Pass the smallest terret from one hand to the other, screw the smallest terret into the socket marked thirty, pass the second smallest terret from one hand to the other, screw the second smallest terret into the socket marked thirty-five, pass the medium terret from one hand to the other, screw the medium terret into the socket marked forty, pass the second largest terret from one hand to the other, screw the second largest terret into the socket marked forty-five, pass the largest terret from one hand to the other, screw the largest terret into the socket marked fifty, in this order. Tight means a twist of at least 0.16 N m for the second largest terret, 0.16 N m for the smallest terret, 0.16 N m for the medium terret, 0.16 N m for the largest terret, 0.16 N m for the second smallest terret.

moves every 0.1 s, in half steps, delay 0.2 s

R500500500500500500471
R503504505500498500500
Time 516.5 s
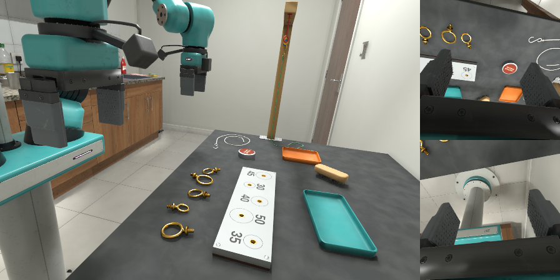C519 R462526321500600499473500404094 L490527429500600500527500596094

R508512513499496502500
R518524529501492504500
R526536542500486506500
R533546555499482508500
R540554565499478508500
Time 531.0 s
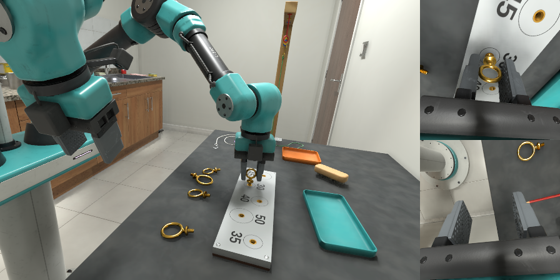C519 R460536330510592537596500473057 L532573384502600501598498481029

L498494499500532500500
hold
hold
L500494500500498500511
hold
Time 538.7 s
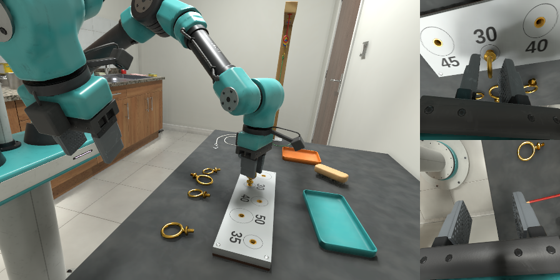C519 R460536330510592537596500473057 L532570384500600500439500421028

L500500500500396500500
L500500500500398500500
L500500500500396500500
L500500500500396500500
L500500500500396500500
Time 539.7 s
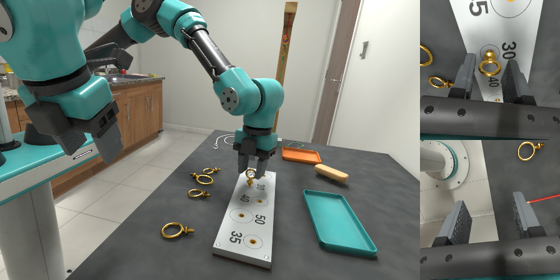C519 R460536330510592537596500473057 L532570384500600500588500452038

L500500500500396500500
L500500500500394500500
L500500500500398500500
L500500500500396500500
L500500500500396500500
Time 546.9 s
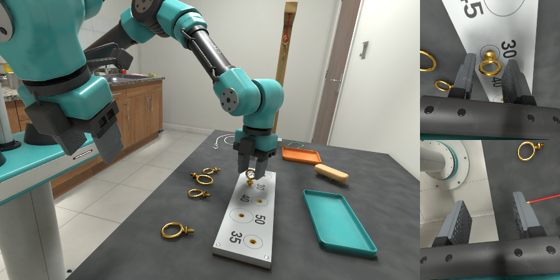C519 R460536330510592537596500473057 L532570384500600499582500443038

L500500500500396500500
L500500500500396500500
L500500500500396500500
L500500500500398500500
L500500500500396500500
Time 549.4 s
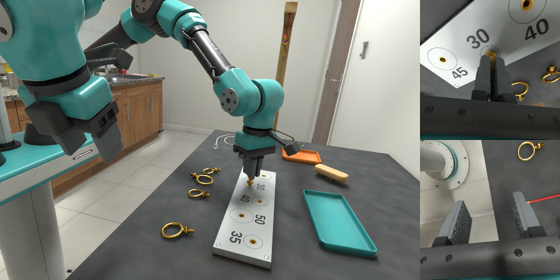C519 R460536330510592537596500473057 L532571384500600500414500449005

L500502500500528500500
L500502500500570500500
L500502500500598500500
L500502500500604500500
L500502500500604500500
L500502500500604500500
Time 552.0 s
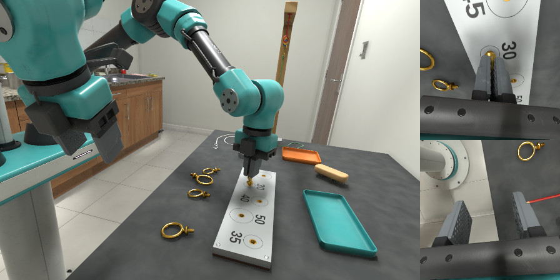C519 R460536330510592537596500473057 L532571384500600500572500431005

L500500500500604500500
L500500500500606500500
L500500500500606500500
L500500500500590500523
L500500500500556500500
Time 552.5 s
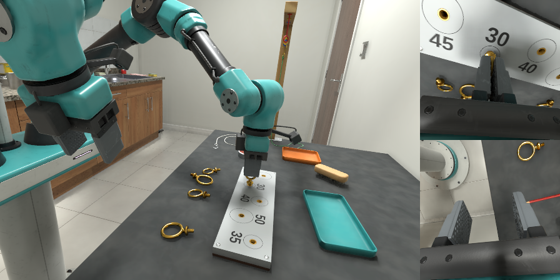C519 R460536330510592537596500473057 L532571384500600500480500402005

L500500500500524500500
hold
hold
L500500500500454500510
L500500500500410500500
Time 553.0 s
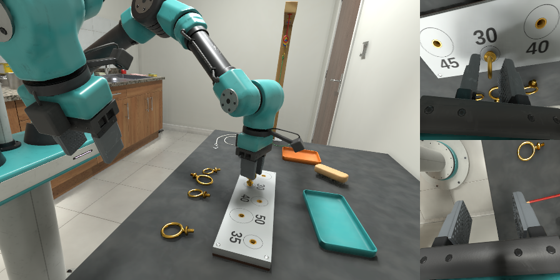C519 R460536330510592537596500473057 L532571384500600500439500421028

L500500500500396500500
L500500500500398500500
L500500500500396500500
L500500500500396500500
L500500500500396500500
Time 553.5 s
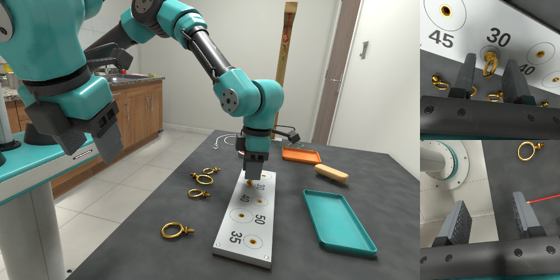C519 R460536330510592537596500473057 L532571384500600500507500400038

L500500500500394500500
L500500500500396500500
L500500500500398500500
L500500500500398500500
L500500500500396500500
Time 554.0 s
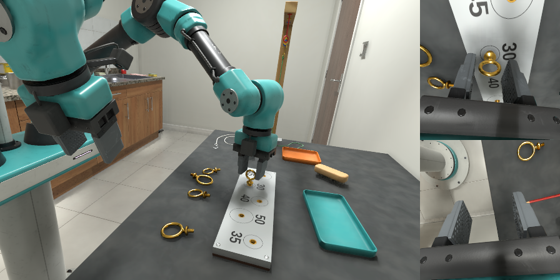C519 R460536330510592537596500473057 L532571384500600500588500453038

L500500500500396500500
L500500500500396500500
L500500500500394500500
L500500500500394500500
L500500500500396500500
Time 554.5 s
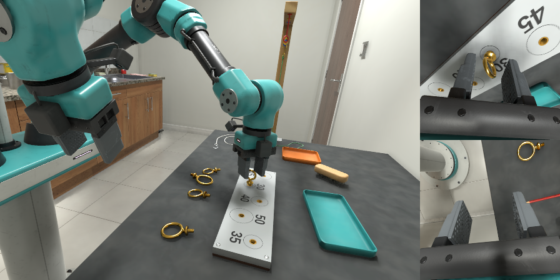C519 R460536330510592537596500473057 L532571384500600500588500547038

L500500500500398500500
L500500500500396500500
L500500500500396500500
L500500500500396500500
L500500500498396499500
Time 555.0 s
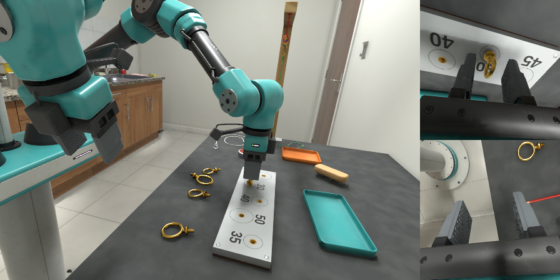C519 R460536330510592537596500473057 L532571384500600500507500600038

L500500500498398499500
L500500500500396500500
L500500500500396500500
L500500500500396500500
L500500500500396500500
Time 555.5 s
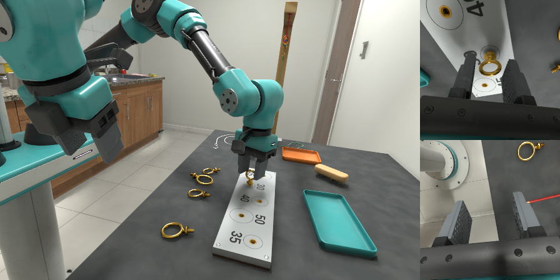C519 R460536330510592537596500473057 L532571384500600500420500561038

L500500500500394500500
L500500500500398500462
L500500500500420500500
L500502500500460500500
L500502500500486500500
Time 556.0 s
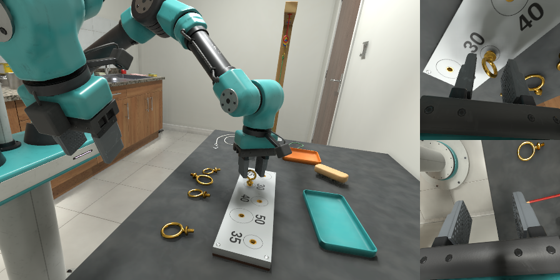C519 R460536330510592537596500473057 L532571384500600500406500466032

hold
hold
L500502500500546500500
L500502500500590500500
L500502500500604500500
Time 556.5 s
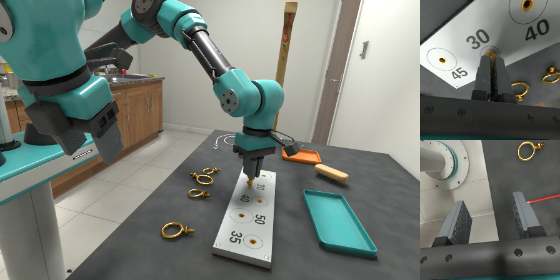C519 R460536330510592537596500473057 L532571384500600500414500449005

L500500500500604500500
L500500500500606500500
L500500500500604500500
L500500500500602500500
L500500500500606500500
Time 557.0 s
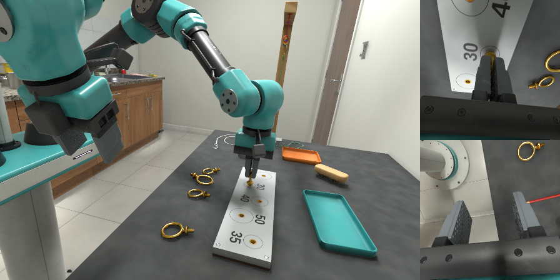C519 R460536330510592537596500473057 L532571384500600500408500539005

L500500500500604500500
L500500500500606500500
L500500500500604500500
L500500500500606500500
L500500500500604500500
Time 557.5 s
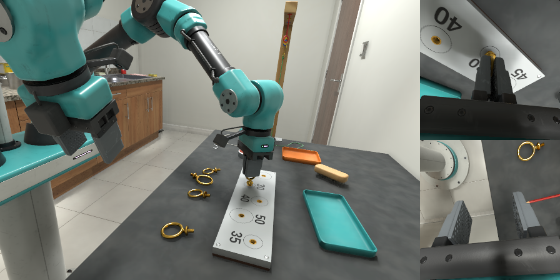C519 R460536330510592537596500473057 L532571384500600500482500598005

L500500500500606500500
L500500500500604500500
L500500500500606500500
L500500500500602500500
L500500500500604500500
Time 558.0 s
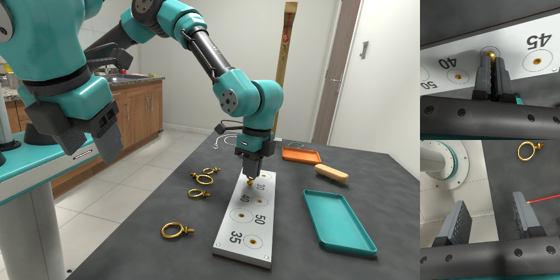C519 R460536330510592537596500473057 L532571384500600500574500568005

L500500500500606500500
L500500500500606500500
L500500500500604500500
L500500500500604500500
L500500500500604500500
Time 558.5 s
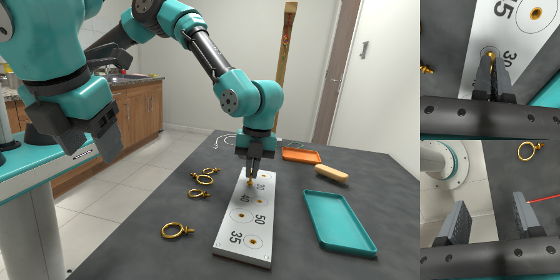C519 R460536330510592537596500473057 L532571384500600500597500475005

L500500500500604500500
L500500500500604500500
L500500500500604500500
L500500500500604500500
L500500500500604500500
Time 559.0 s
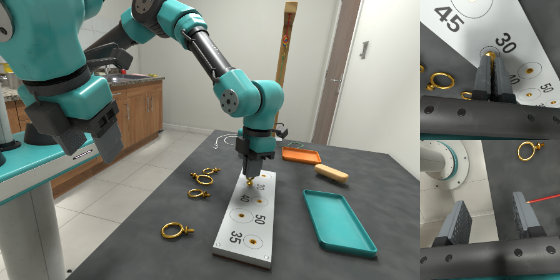C519 R460536330510592537596500473057 L532571384500600500532500405005

L500498500500604500523
L500498500500578500500
L500498500500538500500
L500500500500514500500
hold
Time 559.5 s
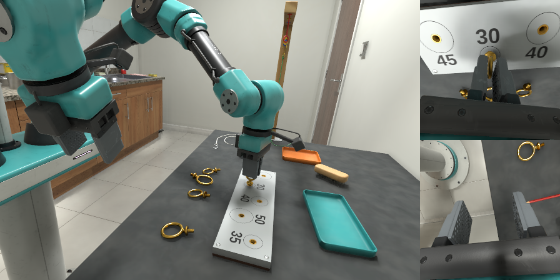C519 R460536330510592537596500473057 L532571384500600500444500417015

hold
L500500500500454500510
L500500500500410500500
L500500500500398500500
L500502500500398500500
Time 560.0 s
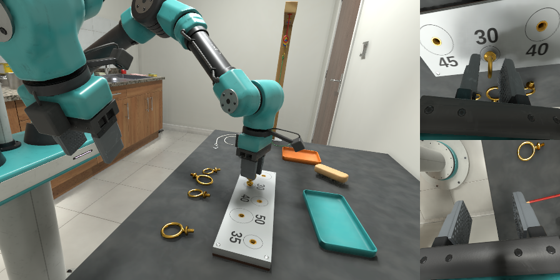C519 R460536330510592537596500473057 L532571384500600500451500413030

L500502500500396500500
L500500500500394500500
L500498500500394500500
L500500500500394500500
L500500500500396500500
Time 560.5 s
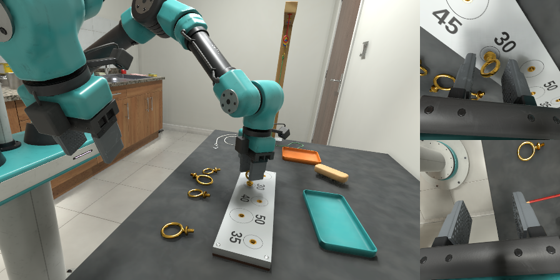C519 R460536330510592537596500473057 L532571384500600500545500411038

L500500500500396500500
L500500500500398500500
L500500500500394500500
L500500500500394500500
L500500500500396500500
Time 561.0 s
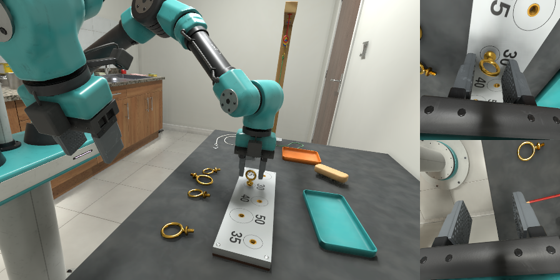C519 R460536330510592537596500473057 L532571384500600500599500489038

L500500500500396500500
L500500500500396500500
L500500500500394500500
L500500500500396500500
L500500500500396500500
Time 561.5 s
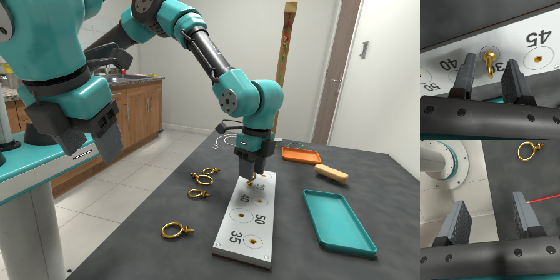C519 R460536330510592537596500473057 L532571384500600500563500578038

L500500500500396500500
L500500500500396500500
L500500500498394499500
L500500500498396499500
L500500500500396500500
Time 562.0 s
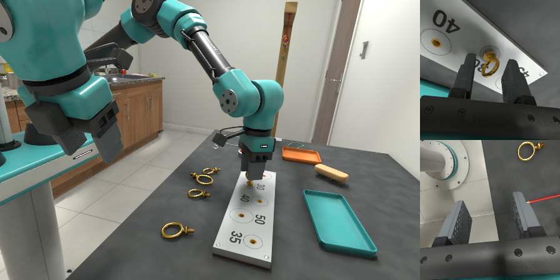C519 R460536330510592537596500473057 L532571384500600500468500595038

L500500500500396500500
L500500500500394500500
L500500500500396500500
L500500500500396500500
L500500500500398500462
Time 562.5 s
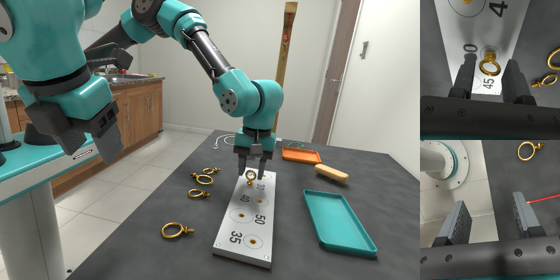C519 R460536330510592537596500473057 L532571384500600500403500525038

L500502500500422500500
L500502500500460500500
L500502500500486500500
hold
hold
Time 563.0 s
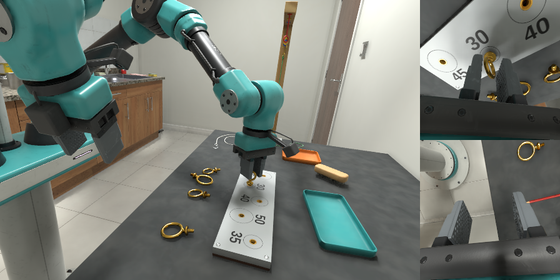C519 R460536330510592537596500473057 L532571384500600500413500451019

L500500500500508500500
L500500500500544500500
L500500500500584500500
L500500500500600500500
L500500500500604500500
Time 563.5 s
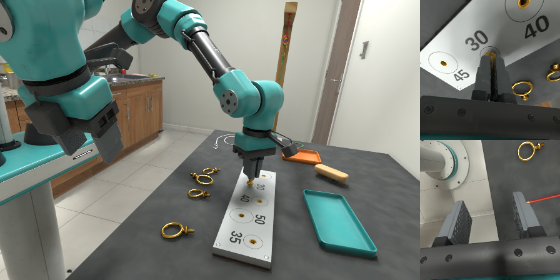C519 R460536330510592537596500473057 L532571384500600500407500462005

L500500500500604500500
L500500500500606500500
L500500500500604500500
L500500500500602500500
L500500500500606500500
